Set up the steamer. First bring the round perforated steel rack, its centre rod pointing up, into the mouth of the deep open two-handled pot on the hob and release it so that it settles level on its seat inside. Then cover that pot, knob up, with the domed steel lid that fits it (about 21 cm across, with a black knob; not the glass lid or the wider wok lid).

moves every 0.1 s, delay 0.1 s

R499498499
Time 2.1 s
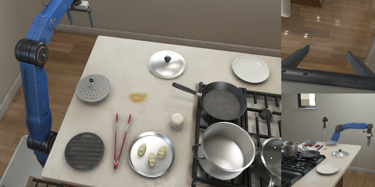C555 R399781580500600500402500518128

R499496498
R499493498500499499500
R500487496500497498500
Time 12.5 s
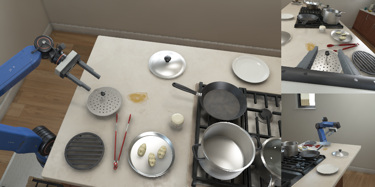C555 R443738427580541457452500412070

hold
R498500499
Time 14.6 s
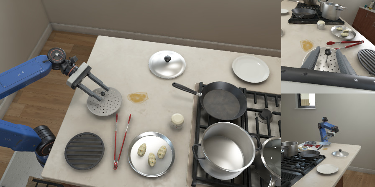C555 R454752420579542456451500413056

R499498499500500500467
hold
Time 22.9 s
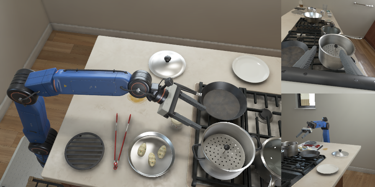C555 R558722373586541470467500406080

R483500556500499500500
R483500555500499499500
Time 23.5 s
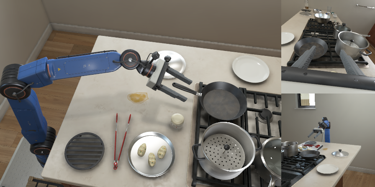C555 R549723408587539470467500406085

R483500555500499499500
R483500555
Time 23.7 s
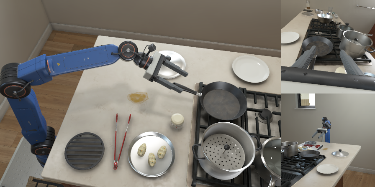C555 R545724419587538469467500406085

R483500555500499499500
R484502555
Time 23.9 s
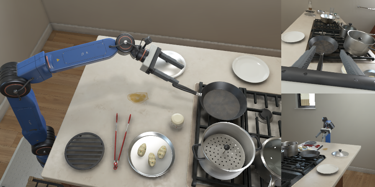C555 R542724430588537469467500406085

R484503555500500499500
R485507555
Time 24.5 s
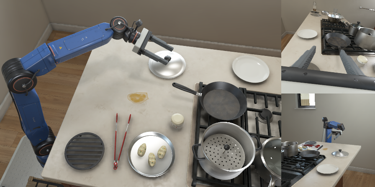C555 R533730464588536469467500406085

R486530546500500499500
R487532541500500499500
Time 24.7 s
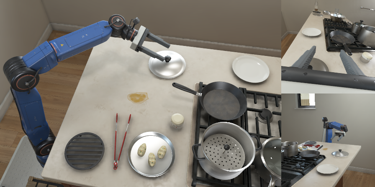C555 R530735474589535469467500405085

R490531536
R491528528
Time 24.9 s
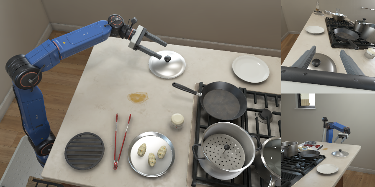C555 R527742483589534469467500406085

R493522522500499499500
R495515514
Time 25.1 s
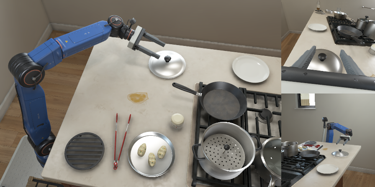C555 R525749489589534469467500406085

R497509509500500500500
R498502503
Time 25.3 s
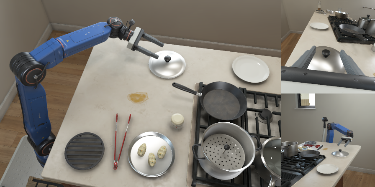C555 R524753492589533470468500405085

hold
hold
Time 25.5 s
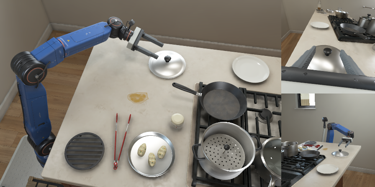C555 R524754494589533469467500406085

hold
hold
hold
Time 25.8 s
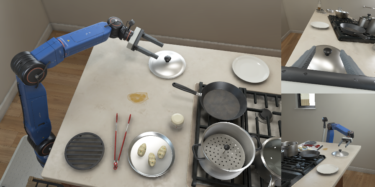C555 R524754493589533469467500405085

hold
R499497499
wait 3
R501500498500500500489
R505503496
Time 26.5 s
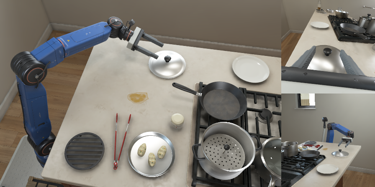C555 R524754493589533469467500405085

R510509494
R514512493
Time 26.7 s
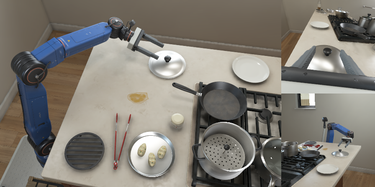C555 R525755493589534469467500406085

R517514493
R517512493
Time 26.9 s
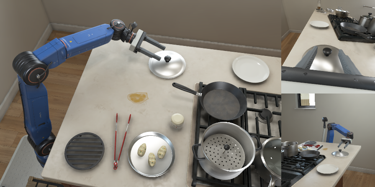C555 R528757492589534469467500405074

R515510493
R513507494
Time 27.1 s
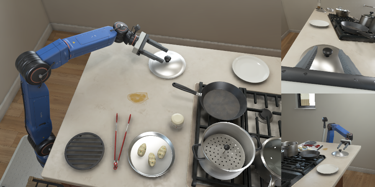C555 R532761490589534469467500406074

R510505495
R507503497
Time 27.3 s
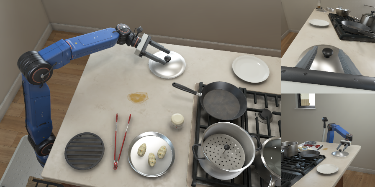C555 R535763489589534469467500406074

R502500498
hold
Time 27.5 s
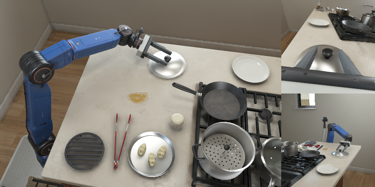C555 R537764489589534469467500406074

hold
R499497500500500500460
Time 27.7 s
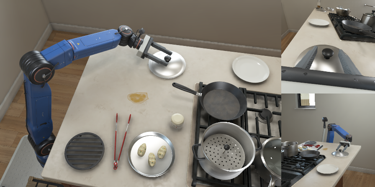C555 R537764488589533469467500406074

R499498500500500500460
R499498499500500500460
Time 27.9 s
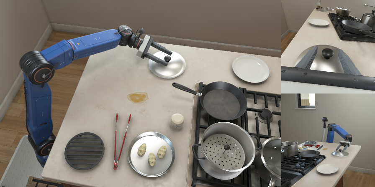C555 R537764489589534469467500406074

hold
R499497499500500500460
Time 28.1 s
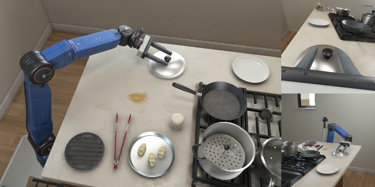C555 R537764488589534469467500406057

R498497500500500500460
hold
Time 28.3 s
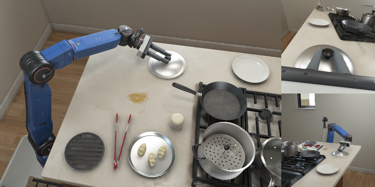C555 R537764488589534469467500406039

R499497499
hold
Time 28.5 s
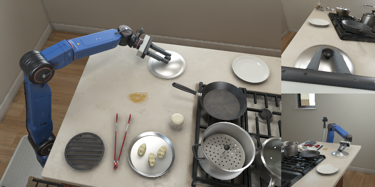C555 R537764489589534469467500406039

hold
hold
R498492499
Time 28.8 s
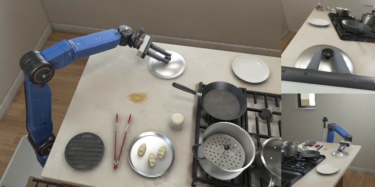C555 R537764488589534469467500406038

R499485499
R499475497
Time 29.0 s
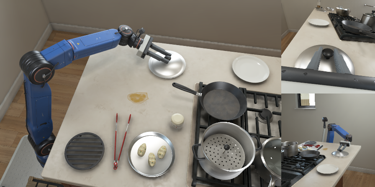C555 R537763488589534469467500406038

R501466493
R503458486
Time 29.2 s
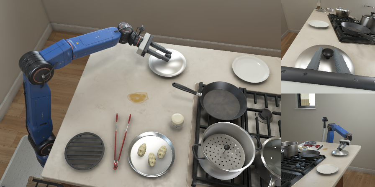C555 R537758488589534469467499406038

R506452479
R507449472
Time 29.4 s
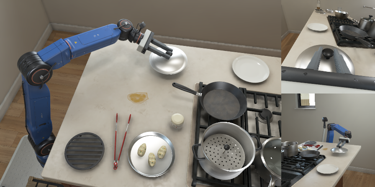C555 R538750485589534469467500406038

R508447468
R509449465
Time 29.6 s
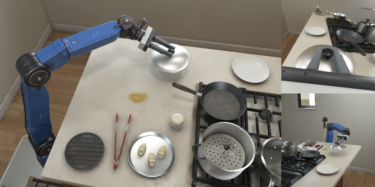C555 R540740479589534469467500405038

R511453462500500499500
R512458456
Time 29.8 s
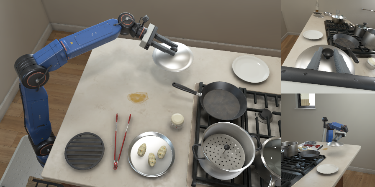C555 R542730472589534469468500405038

R514463451
R515471448
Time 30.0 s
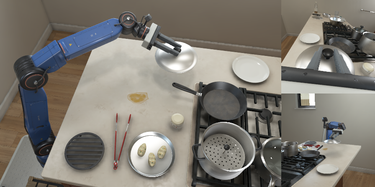C555 R545723463589534470468500405038

R516478446
R516486444
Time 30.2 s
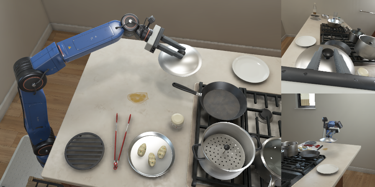C555 R549718453589534470468500405038

R516491442
R516495442
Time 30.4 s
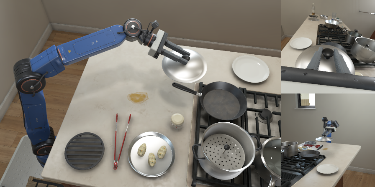C555 R553716442589534470468500405038

R516496441
R517497441
